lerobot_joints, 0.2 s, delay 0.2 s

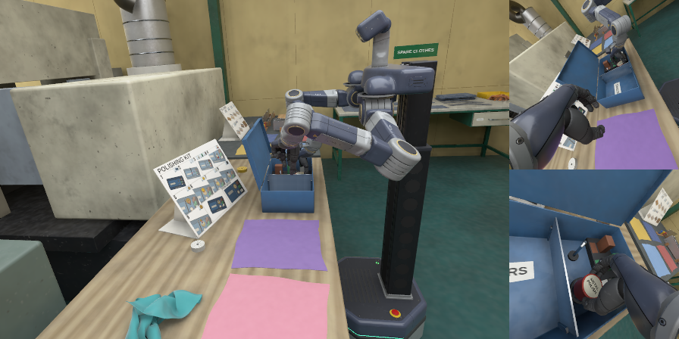R joints -1 87 -115 106 64 -97 155, 357 -24 67, -4 4 -100, 74 -67 -5, 46, tips 16 17 124, 24 77 125, 7 77 125, -10 43 56, -22 42 51. L joints 86 76 -60 78 118 -104 -69, 384 412 269, 6 -17 -98, -32 93 -18, 36, tips 15 -21 124, 24 -72 125, 6 -72 126, -10 -40 66, -22 -39 59. Torso joints 600. Base. Camera 332 1308 603, 17 -92 -35, -98 -16 -8
{"right_j1.pos": -1.1, "right_j2.pos": 87.4, "right_j3.pos": -114.9, "right_j4.pos": 106.1, "right_j5.pos": 64.4, "right_j6.pos": -97.5, "right_j7.pos": 154.6, "right_grip.pos": 48, "right_thumb_x.pos": 15.9, "right_thumb_y.pos": 16.5, "right_thumb_z.pos": 124.4, "right_index_x.pos": 23.9, "right_index_y.pos": 77.0, "right_index_z.pos": 125.3, "right_middle_x.pos": 6.6, "right_middle_y.pos": 77.3, "right_middle_z.pos": 125.2, "right_ring_x.pos": -9.8, "right_ring_y.pos": 43.1, "right_ring_z.pos": 55.9, "right_little_x.pos": -21.8, "right_little_y.pos": 42.0, "right_little_z.pos": 50.8, "left_j1.pos": 85.9, "left_j2.pos": 76.4, "left_j3.pos": -60.3, "left_j4.pos": 78.2, "left_j5.pos": 118.2, "left_j6.pos": -104.5, "left_j7.pos": -69.1, "left_grip.pos": 38, "left_thumb_x.pos": 15.1, "left_thumb_y.pos": -21.3, "left_thumb_z.pos": 124.3, "left_index_x.pos": 23.6, "left_index_y.pos": -72.5, "left_index_z.pos": 125.0, "left_middle_x.pos": 6.2, "left_middle_y.pos": -72.3, "left_middle_z.pos": 125.5, "left_ring_x.pos": -10.1, "left_ring_y.pos": -40.0, "left_ring_z.pos": 66.0, "left_little_x.pos": -21.7, "left_little_y.pos": -39.2, "left_little_z.pos": 59.2, "t1.pos": 599.7, "forward.pos": 0.0, "left.pos": 0.0, "turn_left.pos": 0.0}

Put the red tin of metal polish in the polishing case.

{"right_j1.pos": -0.4, "right_j2.pos": 87.1, "right_j3.pos": -115.0, "right_j4.pos": 106.3, "right_j5.pos": 64.0, "right_j6.pos": -96.7, "right_j7.pos": 154.5, "right_grip.pos": 32, "right_thumb_x.pos": 16.9, "right_thumb_y.pos": 37.2, "right_thumb_z.pos": 120.3, "right_index_x.pos": 22.5, "right_index_y.pos": 66.6, "right_index_z.pos": 124.3, "right_middle_x.pos": 6.5, "right_middle_y.pos": 67.8, "right_middle_z.pos": 123.0, "right_ring_x.pos": -10.0, "right_ring_y.pos": 42.9, "right_ring_z.pos": 55.8, "right_little_x.pos": -21.4, "right_little_y.pos": 42.0, "right_little_z.pos": 50.7, "left_j1.pos": 85.9, "left_j2.pos": 76.4, "left_j3.pos": -60.3, "left_j4.pos": 78.2, "left_j5.pos": 118.2, "left_j6.pos": -104.5, "left_j7.pos": -69.1, "left_grip.pos": 37, "left_thumb_x.pos": 14.8, "left_thumb_y.pos": -21.0, "left_thumb_z.pos": 124.3, "left_index_x.pos": 23.6, "left_index_y.pos": -72.5, "left_index_z.pos": 124.9, "left_middle_x.pos": 6.1, "left_middle_y.pos": -71.7, "left_middle_z.pos": 125.5, "left_ring_x.pos": -10.2, "left_ring_y.pos": -40.0, "left_ring_z.pos": 65.8, "left_little_x.pos": -21.6, "left_little_y.pos": -39.4, "left_little_z.pos": 58.3, "t1.pos": 599.8, "forward.pos": 0.1, "left.pos": 0.2, "turn_left.pos": 0.0}
